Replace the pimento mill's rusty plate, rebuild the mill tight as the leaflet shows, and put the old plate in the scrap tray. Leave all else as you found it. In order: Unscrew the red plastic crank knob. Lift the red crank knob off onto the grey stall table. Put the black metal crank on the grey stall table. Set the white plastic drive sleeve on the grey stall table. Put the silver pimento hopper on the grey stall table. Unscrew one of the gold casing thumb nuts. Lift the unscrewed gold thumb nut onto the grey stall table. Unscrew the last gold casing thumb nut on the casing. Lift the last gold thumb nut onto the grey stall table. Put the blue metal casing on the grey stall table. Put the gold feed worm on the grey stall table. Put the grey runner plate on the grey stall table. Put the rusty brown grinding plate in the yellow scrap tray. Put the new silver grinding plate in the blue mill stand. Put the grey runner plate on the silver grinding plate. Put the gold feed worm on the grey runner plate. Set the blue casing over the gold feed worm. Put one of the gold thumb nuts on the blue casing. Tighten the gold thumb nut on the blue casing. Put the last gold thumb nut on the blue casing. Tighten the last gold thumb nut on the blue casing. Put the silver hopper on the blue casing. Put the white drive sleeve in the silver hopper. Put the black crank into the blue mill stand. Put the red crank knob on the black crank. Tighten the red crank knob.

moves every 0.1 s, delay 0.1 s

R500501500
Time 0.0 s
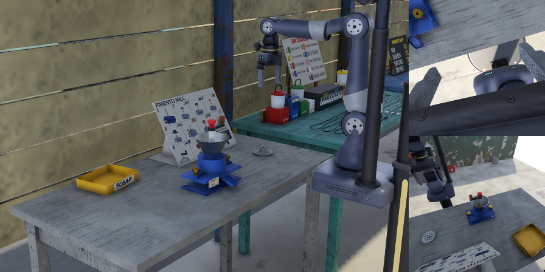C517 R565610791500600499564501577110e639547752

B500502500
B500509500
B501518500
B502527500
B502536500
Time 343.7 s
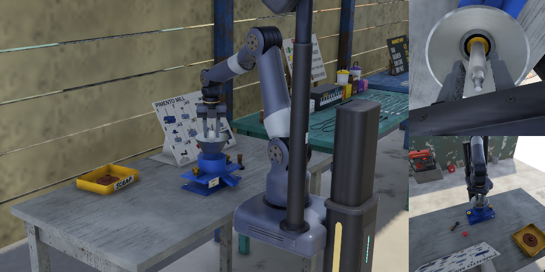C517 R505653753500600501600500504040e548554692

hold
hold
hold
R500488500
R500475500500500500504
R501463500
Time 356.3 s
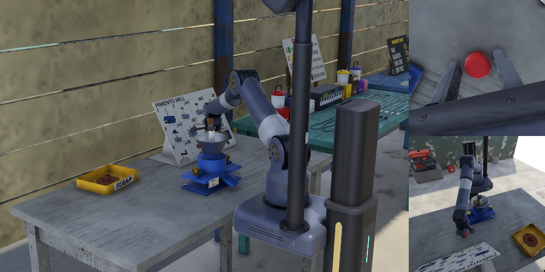C517 R507698805500600500479500598047e536597739

hold
R500500499500500501460
R500500499500500501460
R501500500500500500460
hold
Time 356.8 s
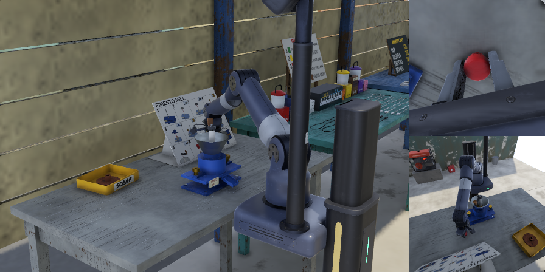C517 R507698805500600500479500598033e536597739

R500501500
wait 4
R500495499
R500487499500499500500
R500473499500497500500
R500461499500494500500
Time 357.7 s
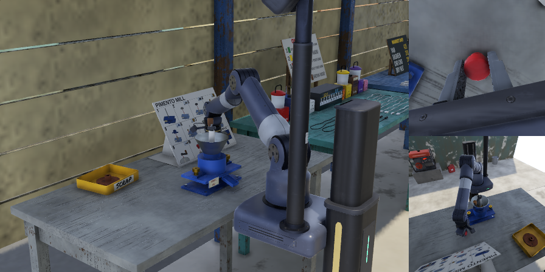C517 R507695805500600500478500598032e536596738

R500453497500488500500
R500451494500483500500
R500451492500479500500
R500450489499476500500
R500451487499474500500
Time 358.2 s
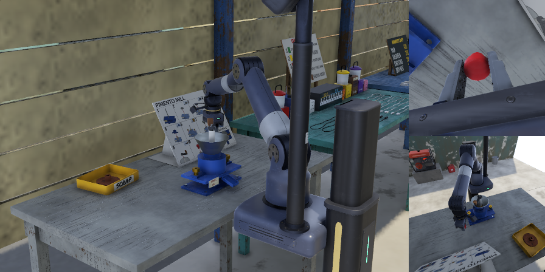C517 R507671803500600500454500589032e539583731

R500452485500473500500
R500454482500471500500
R500454478500470499500
R500457474499470499500
R499458471499469500500
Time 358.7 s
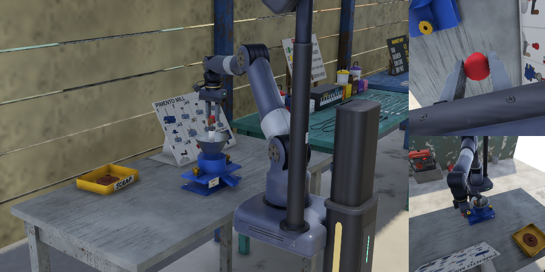C517 R507645794500600500415500553032e542570719

R499461467499470500500
R499466463500471500500
R499472457500472500500
R499480454499474500500
R499492452499476500500
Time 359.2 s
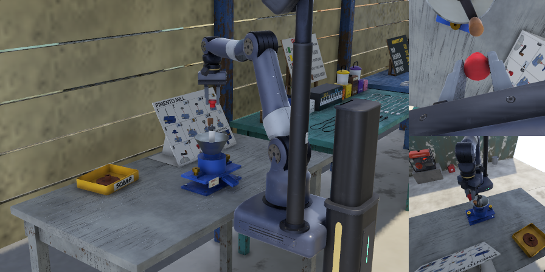C517 R506625775500600501400500500032e547558702

R499504453499478500500
R499518462499483500500
R500528473500488500500
R500527486500493500500
R500520495
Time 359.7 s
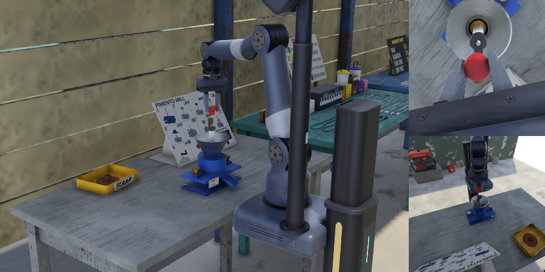C517 R506629753500600500407500464032e552551686

R500511500
hold
hold
hold
R500502500
R500504500
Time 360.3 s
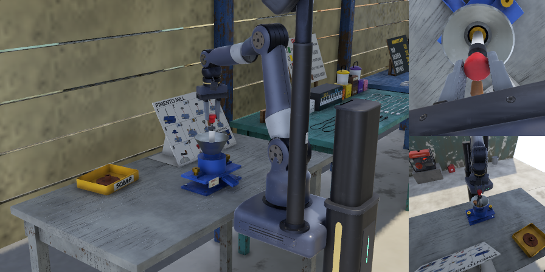C517 R506634752500600500407500462032e552551686

R500508500
R500510499
R500510499
R501507500
R501504500
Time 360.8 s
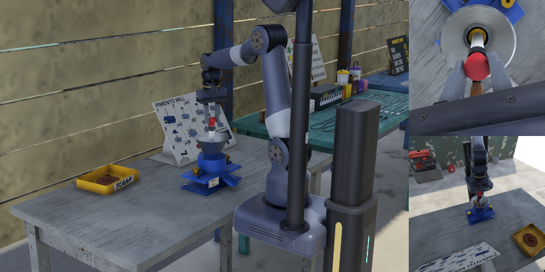C517 R506638752500600500407500462032e551552687

hold
hold
R501502500500524500500
R501502500500547500500
R501502500500555500500
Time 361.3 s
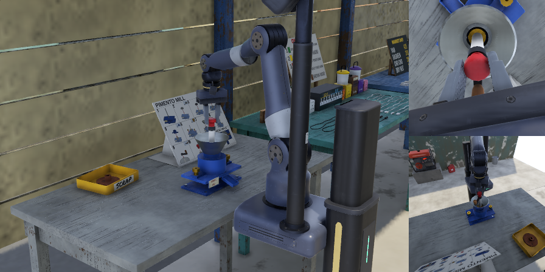C517 R506639752500600500403500475032e551552688

R501502500500555500500
R501502500500556500500
R502502500501556500500
R502502500501556500500
R502502499501555500500
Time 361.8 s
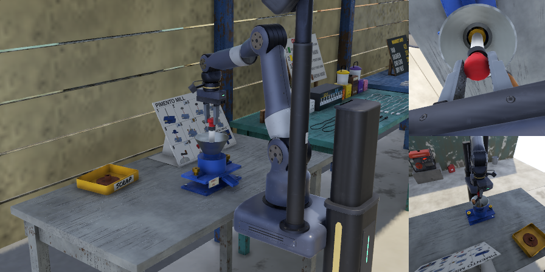C517 R505639752500600500429500571032e551552688

R502502499501556500500
R503502499501556500500
R503502499501555500500
R503502498501556500500
R503502498501556500500
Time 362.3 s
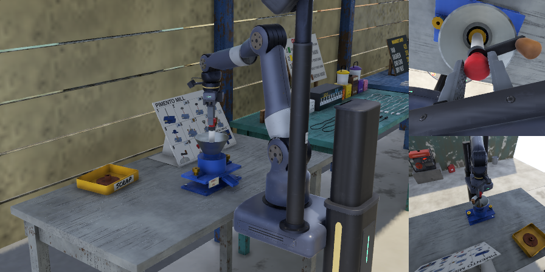C517 R505639752499600499525501597032e551552688

R503502498501556499500
R503502497501556499500
R502502497501555499500
R502502497500556499500
R502502497500557499500
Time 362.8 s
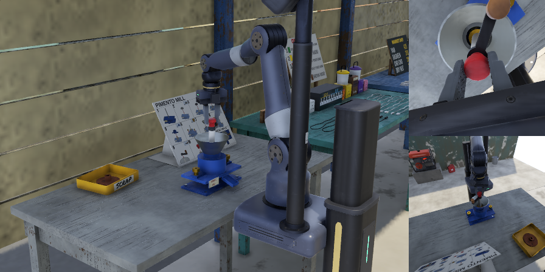C517 R505639753499600500596501528032e551552688

R502502497500556499500
R501502497500555500500
R501501497500556500500
R501501497500555500500
R500501497500556500500
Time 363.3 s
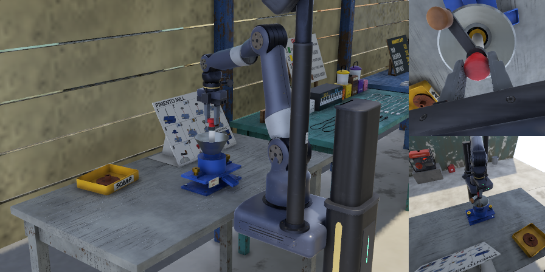C517 R506639753500600500572500431032e551552688

R500501497500556500500
R500501498500556500500
R500501498500556500500
R500501498500556500500
R500501499500552500500
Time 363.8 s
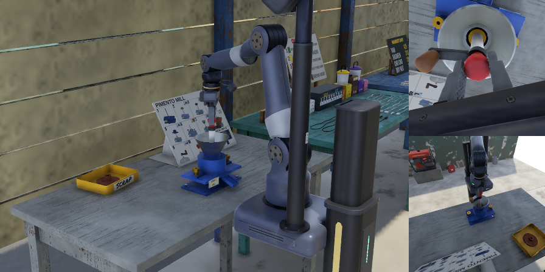C517 R506639752500600500477500403032e551552688

R500501499501533500500
R500501499501511500500
hold
hold
R500501499500500500510
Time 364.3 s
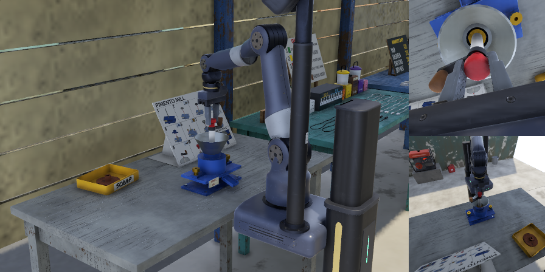C517 R506639752500600500433500425032e551552688

hold
hold
hold
R500501500501488500500
R500501500500467500500
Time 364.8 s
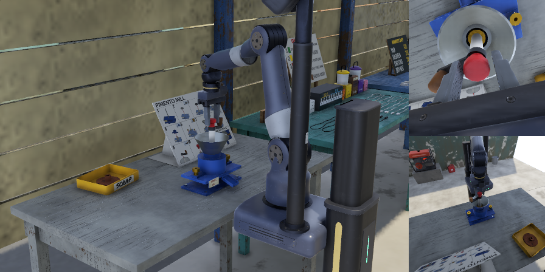C517 R506639752500600500435500424042e551552688

R500500500500451500500
R501500501500447500500
R501500500500447500500
R500501500499446500500
R500501500499445499500
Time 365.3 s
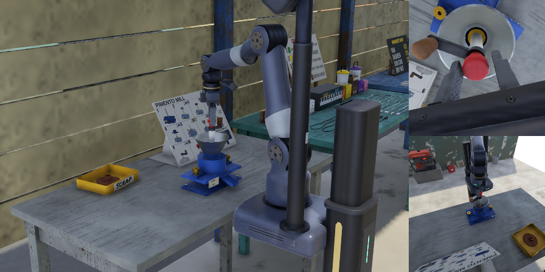C517 R506639752500600500521500402042e551552687

R500501500500446500500
R500500500500447500500
R501500500500446500500
R500501500500447500500
R500501500500446500500
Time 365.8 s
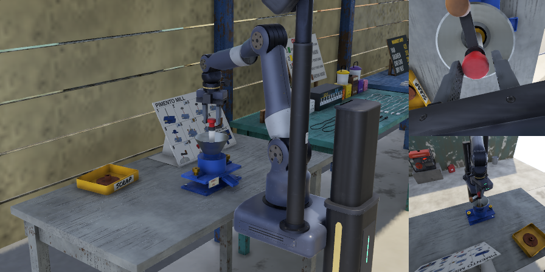C517 R506639752500600500594500467042e551552687

R500501500499446499500
R501501500499447499500
R500501500500447500500
R500500500500446500500
R500500500500446500500
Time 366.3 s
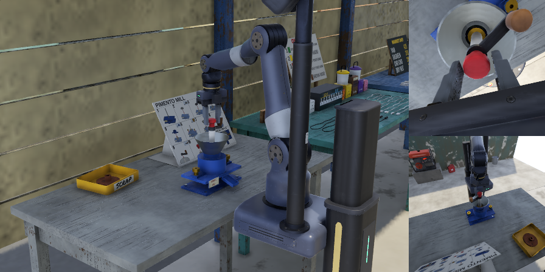C517 R506639752500600500578500563042e551552688

R501501500500447500500
R501501500500446500500
R500500500499446499500
R500500500499446499500
R500501500500446500500
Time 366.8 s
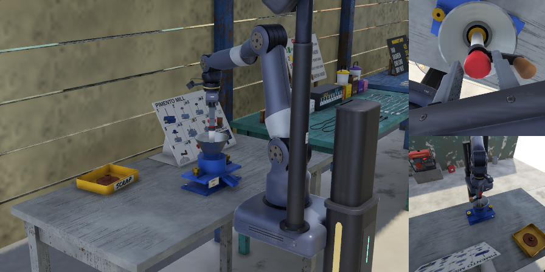C517 R506639752500600500488500599042e551552688

R501501500500446500500
R500500500500446500500
R500500500500446500500
R500500500500447500500
R501501500500458500500
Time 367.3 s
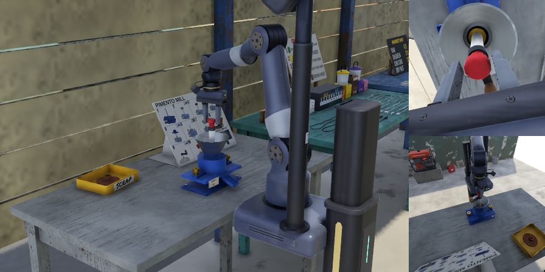C517 R506639752500600500409500542042e551552688

R500501500500479500500
hold
hold
hold
R501501500500500500460
R501501500500500500460
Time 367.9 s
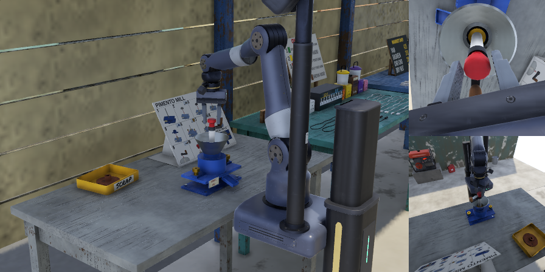C517 R506639752500600500401500515042e551552688

R500500500500500500463
hold
R501500500500512500500
R501500500500534500500
R501500500500549500500
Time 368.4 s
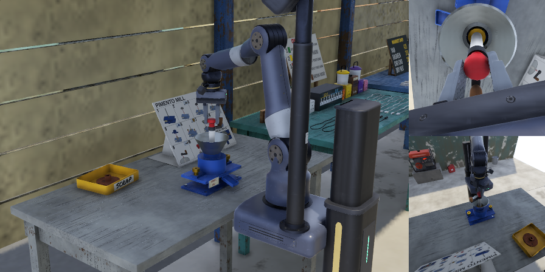C517 R505639752500600500402500521032e551552688

R501500500500554500500
R501500500500554500500
R501500500500555500500
R501500499501554500500
R501500499501554500500
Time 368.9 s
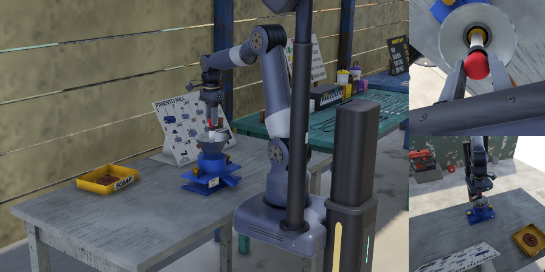C517 R505639752500600500463500593032e551552688

R502500499501555500500
R502500499501555500500
R502500499501554500500
R502500499501555500500
R501500499501554500500
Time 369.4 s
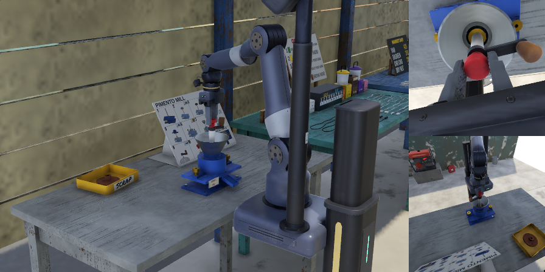C517 R505639752499600499560501580032e551552688

R501500499501554499500
R501500499501554499500
R501500499501554499500
R501500498501554499500
R501500498500554499500
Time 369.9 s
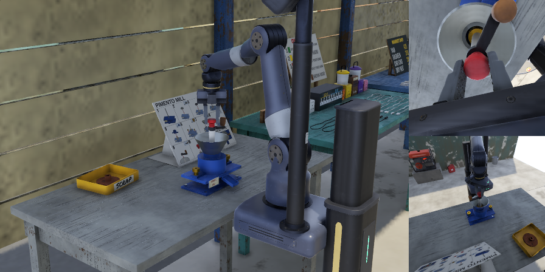C517 R505639752499600500600501491032e551552688

R501500498500555500500
R501500498500554500500
R501500499500554500500
R500500499500554500500
R500500499500555500500
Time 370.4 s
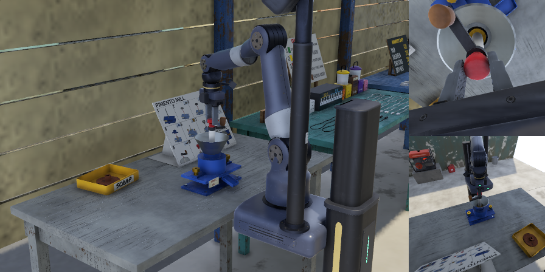C517 R506639752500600500545500411032e551552688

R500500499500555500500
R500500499500555500500
R500500499500554500500
R500500499500542500500
R500500499500519500500
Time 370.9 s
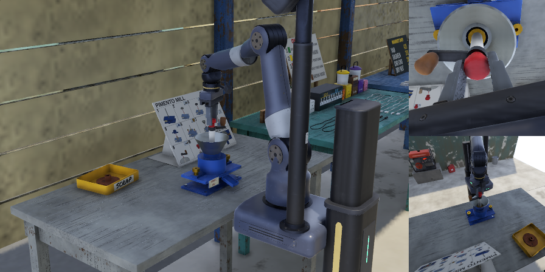C517 R506639752500600500447500415032e551552688

R500500499500505500500
hold
hold
R500500500500499500510
hold
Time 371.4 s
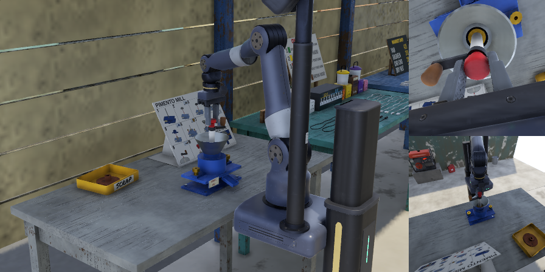C517 R506639752500600500433500426032e551552688

hold
R501501499
R501501499500488500500
R500501500500467500500
R500501501500451500500
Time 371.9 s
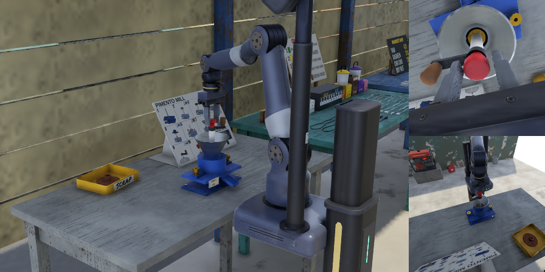C517 R506639752500600500438500421042e551552688

R500500500500446500500
R501500500500446500500
R501501500500446500500
R500501500500445500500
R500501500500446499500
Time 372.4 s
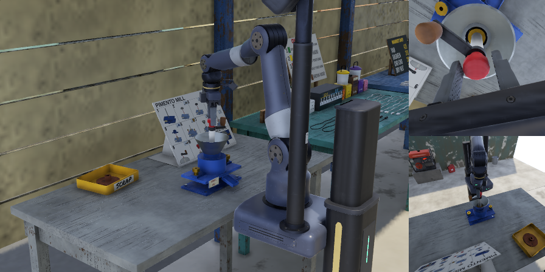C517 R506639752500600500530500405042e551552688

R500501500500447499500
R500500500499447500500
R501500500499446500500
R501501500500447500500
R500501500500447500500
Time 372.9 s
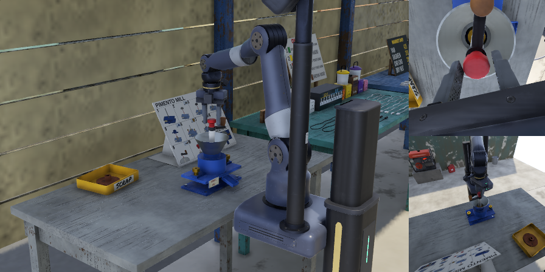C517 R506639752500600500597500476042e551552688

R500500500500446500500
R500501500500446499500
R501501499500446499500
R500501499499447500500
R500500500499445500500
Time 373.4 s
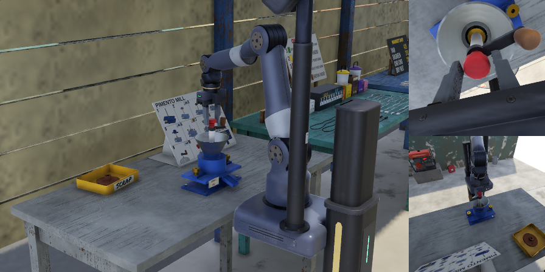C517 R506639752500600500572500570042e551552688

R500501501500446500500
R501501500500446500500
R501500500500446500500
R500500500500446499500
R500501500500446499500
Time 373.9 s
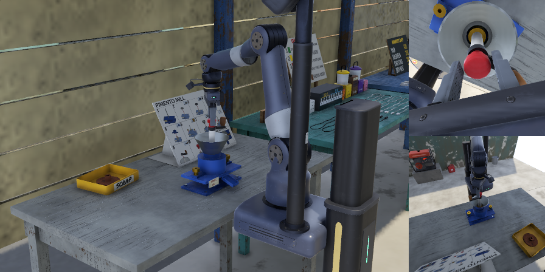C517 R506639752499600500478500598042e551552688

R500501499500446500500
R501500500499446500500
R500500500500447500500
R500501500500458500500
R500501499500479500500
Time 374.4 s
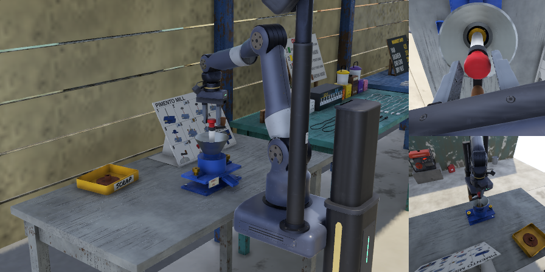C517 R506639752500600500405500533042e551552688

hold
hold
hold
R501500500500500500460
R501500500500500500460
R500501500500500500460
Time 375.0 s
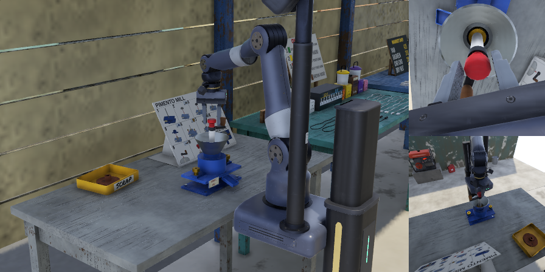C517 R506639752500600500401500515036e551552688

R501501500
hold
hold
R501501500500512500500
R501501500500534500500
R501501500500549500500
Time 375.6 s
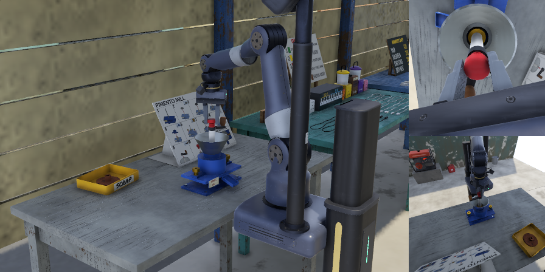C517 R505639752500600500404500529032e551552688

R501501500500553500500
R501501500500554500500
R501501500501555500500
R502501500501554500500
R502501500501555500500
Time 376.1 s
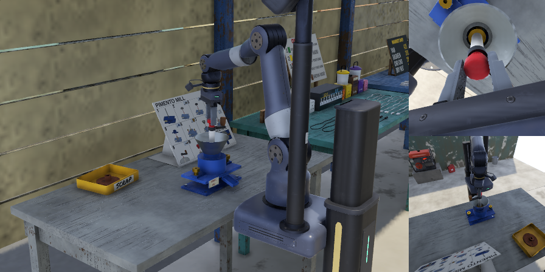C517 R505639752500600500472500596032e551552688

R502501499501555500500
R502501499501554500500
R502501499501555500500
R502501499501555500500
R502501499501555499500
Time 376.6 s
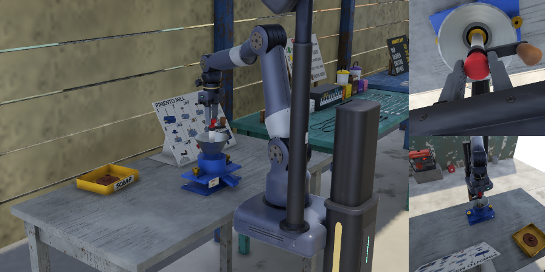C517 R505639752499600500567501574032e551552688

R502501498501555499500
R502501498501555499500
R501501498500555499500
R501501498500555499500
R501501498500555499500
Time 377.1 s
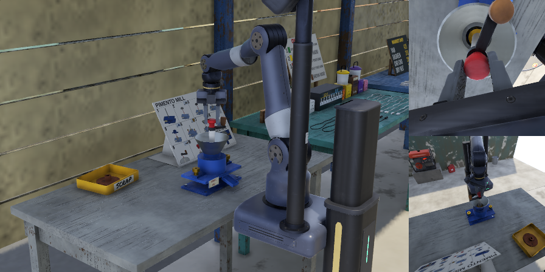C517 R506639753499600500598501482032e551552688

R501501498500555499500
R500501498500554499500
R500501498500555500500
R500501498500555500500
R500501499500554500500
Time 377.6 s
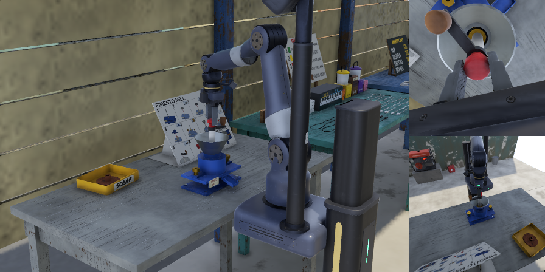C517 R506639752500600500536500407032e551552688

R500501499500555500500
R500501499500555500500
R500501499500555500500
R500501499500541500500
R500501500500520500500
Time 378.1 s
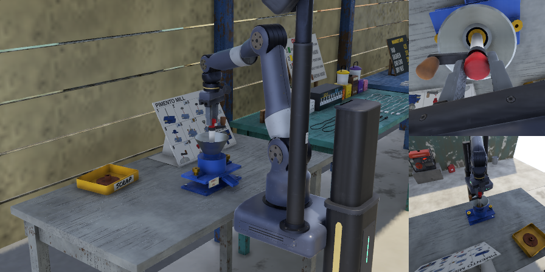C517 R506639752500600500441500419032e551552688

hold
R500501500
hold
R500501500500500500510
hold
hold
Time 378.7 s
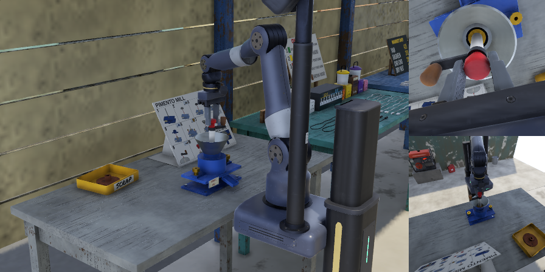C517 R506639752500600500433500426038e551552688

hold
R500500500500488500500
R500500500500466500500
R500501500500451500500
R501501500500447500500
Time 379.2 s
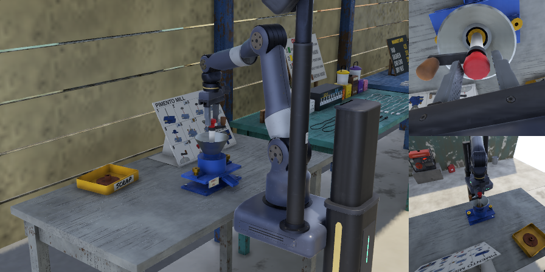C517 R506639752500600500452500412042e551552688

R501501500500446500500
R500500500500446500500
R500500500500446500500
R500501500500446500500
R501501500500447499500
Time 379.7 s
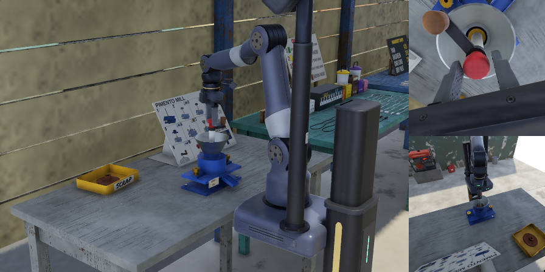C517 R506639752500600500550500413042e551552688

R501501499500446499500
R500501499499447500500
R500501500499447500500
R500501501500446500500
R500500500500446500500
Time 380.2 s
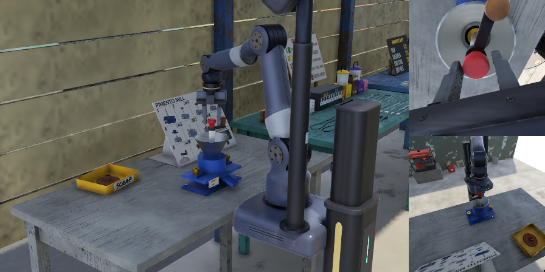C517 R506639752500600500600500496042e551552688

R501500499500447499500
R500500500500446499500
R500501500499447500500
R500501500499446500500
R501501500500446500500
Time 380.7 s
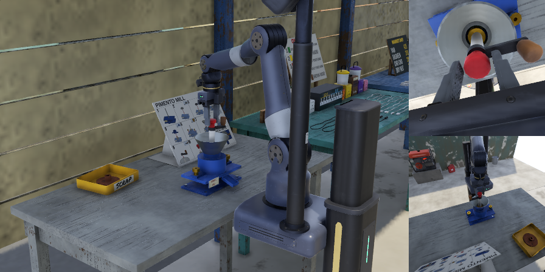C517 R506639752500600500556500583042e551552688

R500501500500446500500
R500501500500446500500
R500500500500446500500
R501500500500446499500
R501501500500446499500
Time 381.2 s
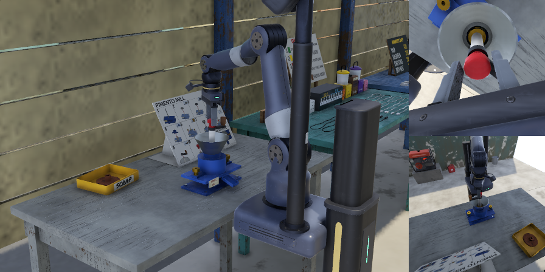C517 R506639752500600500459500591042e551552688

R500501500500447500500
R500500500499446500500
R500500500500458500500
R500501500500480500500
hold
